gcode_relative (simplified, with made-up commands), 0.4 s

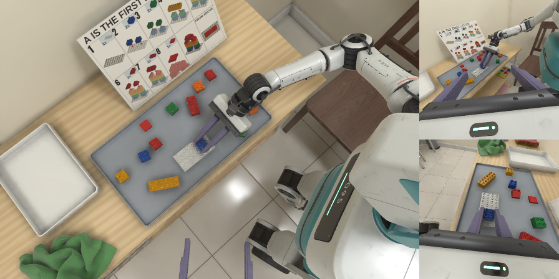R 485 -10 35, 27 73 -63, 94 -35 0, 30. L 303 221 243, 41 -82 -41, -89 -46 2, 128. Camera 357 168 1029, 11 -20 -97, -86 -50 0

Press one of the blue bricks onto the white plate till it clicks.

T1 G91 G1 X-0.1 Y0.2 Z0.0 A0.0 B0.0 C0.0 S46.4
T2 G91 G1 X-0.1 Y-0.1 Z0.0
